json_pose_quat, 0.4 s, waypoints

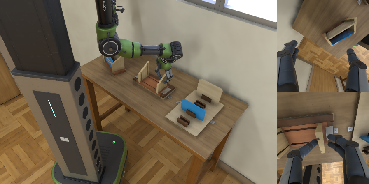R 254 -464 105, -1 -5 -100, -54 -84 5, 24, tips 0 -21 145, 12 20 146, -12 20 146. L 562 -79 254, 0 0 -100, -100 0 0, 126, tips 0 75 145, 12 -74 147, -12 -74 147. Base. Camera -771 -526 968, 71 15 -69, 19 -98 -1
{"right": {"position": [0.254, -0.464, 0.105], "rotation": [0.024, 0.959, -0.282, 0.001], "gripper": 0.024, "thumb": [0.000, -0.021, 0.145], "index": [0.012, 0.020, 0.146], "middle": [-0.012, 0.020, 0.146]}, "left": {"position": [0.562, -0.079, 0.254], "rotation": [0.000, 0.707, -0.707, -0.002], "gripper": 0.126, "thumb": [0.000, 0.075, 0.145], "index": [0.012, -0.074, 0.147], "middle": [-0.012, -0.074, 0.147]}, "base": [0.000, 0.000, 0.000]}

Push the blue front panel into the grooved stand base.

{"right": {"position": [0.242, -0.478, 0.174], "rotation": [0.011, 0.943, -0.333, -0.004], "gripper": 0.034, "thumb": [0.000, -0.026, 0.145], "index": [0.012, 0.025, 0.146], "middle": [-0.012, 0.025, 0.146]}, "left": {"rotation": [0.000, 0.707, -0.707, -0.001]}}
